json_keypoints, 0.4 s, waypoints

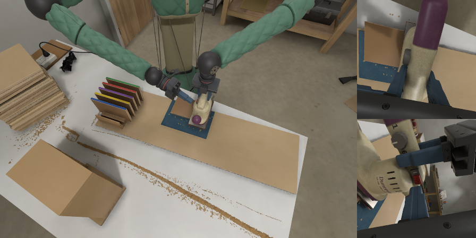R 817 -4 973, 60 77 -22, 14 18 97, 0. L 793 66 961, 1 1 -100, 42 91 1, 34. Base. Camera 1306 -77 1669, -49 1 -87, 8 100 -3
{"right": {"points": [744.8, -96.7, 999.4, 815.3, -6.2, 962.9, 818.0, -2.7, 982.4]}, "left": {"points": [791.9, 64.8, 1080.6, 804.3, 90.6, 960.9, 781.4, 41.2, 960.3]}, "base": [0.0, 0.0, 0.000]}

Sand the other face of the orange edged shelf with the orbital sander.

{"right": {"points": [744.7, -96.3, 999.9, 815.2, -5.7, 963.4, 817.9, -2.2, 982.9]}, "left": {"points": [791.4, 66.2, 1075.2, 800.6, 86.9, 955.3, 781.5, 46.7, 955.2]}, "base": [-0.2, -0.1, 0.000]}
